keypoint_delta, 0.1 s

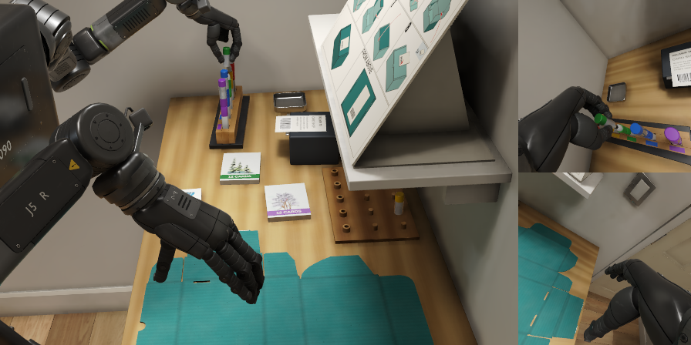R -90 545 618, 0 100 0, 99 0 -17, 96, tips 15 -12 123, 21 106 124, 4 106 125, -13 107 122, -28 104 102. L -112 626 1495, 0 100 0, -85 0 -53, 7, tips 14 -38 123, 23 -61 124, 5 -59 124, -10 -43 56, -22 -41 51. Base. Camera 807, -3 54 84, 100 5 0

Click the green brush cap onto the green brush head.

R500500500 L500518500506500503493500495t501478490i498514495m501513494r500501500l501501501 B500500500
